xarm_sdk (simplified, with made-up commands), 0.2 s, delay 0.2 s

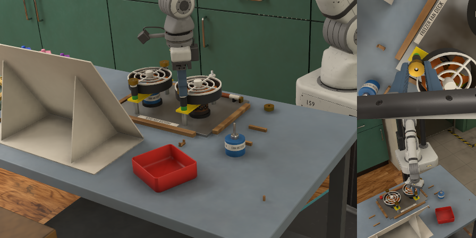R 589 -135 112, 0 0 -100, -63 -78 0, 25. Base. Camera 1481 894 699, -58 -68 -44, -74 67 -7
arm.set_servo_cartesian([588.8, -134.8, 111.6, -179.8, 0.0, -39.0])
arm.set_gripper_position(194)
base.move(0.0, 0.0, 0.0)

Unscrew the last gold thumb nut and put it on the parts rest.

arm.set_servo_cartesian([588.5, -135.5, 112.3, -179.8, -0.5, -38.9])
arm.set_gripper_position(309)
base.move(0.2, 0.0, 0.0)
